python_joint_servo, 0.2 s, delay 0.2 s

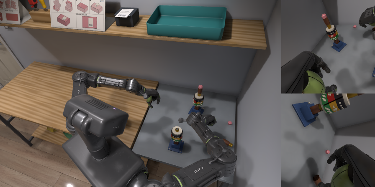R joints 79 22 -103 77 34 -67 51, 623 -147 880, 13 -48 -87, 96 27 -1, 33, tips 15 14 125, 15 80 125, 6 44 75, -10 40 66, -22 39 59. L joints 92 59 -99 118 62 -53 61, 484 172 1001, -3 -18 -98, -98 20 -1, 18, tips 15 -23 124, 16 -70 125, 6 -43 74, -10 -40 66, -22 -39 60. Torso joints 463. Base. Camera -50 -356 1889, 44 54 -72, 69 -71 -11
right.servo_j([1.373, 0.379, -1.802, 1.351, 0.591, -1.169, 0.890])
right.gripper.move(0.033)
right.move_thumb(0.015, 0.014, 0.125)
right.move_index(0.015, 0.080, 0.125)
right.move_middle(0.006, 0.044, 0.075)
right.move_ring(-0.010, 0.040, 0.066)
right.move_little(-0.022, 0.039, 0.059)
left.servo_j([1.608, 1.029, -1.720, 2.059, 1.078, -0.926, 1.062])
left.gripper.move(0.018)
left.move_thumb(0.015, -0.023, 0.124)
left.move_index(0.016, -0.070, 0.125)
left.move_middle(0.006, -0.043, 0.074)
left.move_ring(-0.010, -0.040, 0.066)
left.move_little(-0.022, -0.039, 0.060)
torso.move(0.463)
base.move(0.000, 0.000, 0.000)

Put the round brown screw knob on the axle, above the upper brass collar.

right.servo_j([1.257, 0.268, -1.849, 0.932, 0.505, -1.119, 0.885])
right.move_thumb(0.015, 0.013, 0.125)
right.move_middle(0.006, 0.044, 0.074)
right.move_ring(-0.010, 0.040, 0.067)
right.move_little(-0.021, 0.039, 0.059)
left.servo_j([1.610, 1.029, -1.719, 2.062, 1.078, -0.929, 1.064])
left.move_thumb(0.015, -0.023, 0.125)
left.move_index(0.016, -0.069, 0.125)
